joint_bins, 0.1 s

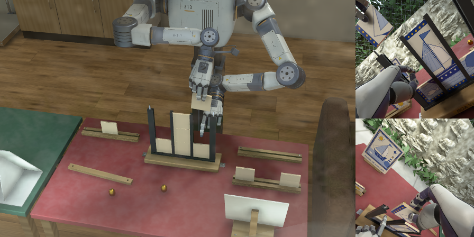R joints 95 4 -90 100 59 -99 91, 500 80 355, 0 -13 -99, 100 -1 0, 3, tips 14 37 124, 24 54 126, 6 55 126, -10 43 56, -22 42 51. L joints 58 34 -116 122 -22 -94 112, 448 93 130, 50 0 -87, -87 0 -50, 0, tips 33 -78 95, 29 -109 121, 5 -40 64, -10 -38 59, -22 -37 55. Torso joints 822. Base. Camera 1880 337 1419, -74 -19 -64, -22 97 -4

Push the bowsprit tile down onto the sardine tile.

127 127 127 127 127 129 128 0 128 128 128 128 128 128 128 128 128 128 128 128 128 128 128 128 128 128 128 128 128 128 0 128 128 128 128 128 128 128 128 128 128 128 128 128 128 128 128 128 128 128
